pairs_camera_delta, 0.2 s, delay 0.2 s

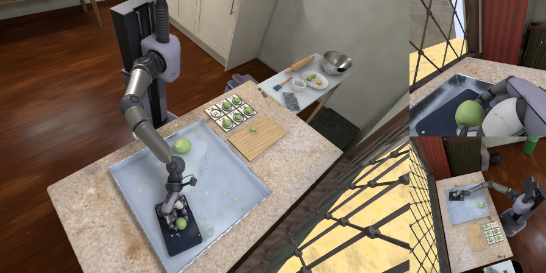R -87 306 744, 46 85 25, -72 52 -46, 20, tips 13 16 104, 12 61 105, 5 37 61, -8 34 54. Base. Camera 863, 10 -58 -81

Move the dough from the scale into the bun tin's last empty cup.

position x=+2 y=-15 z=-21 rotation rx=+0.0 ry=+0.1 rz=+0.0 grip=-4 thumb thumb_x=+0 thumb_y=+3 thumb_z=+0 index index_x=+0 index_y=-3 index_z=+0 middle middle_x=+0 middle_y=+0 middle_z=-1 ring ring_x=+0 ring_y=+0 ring_z=-1
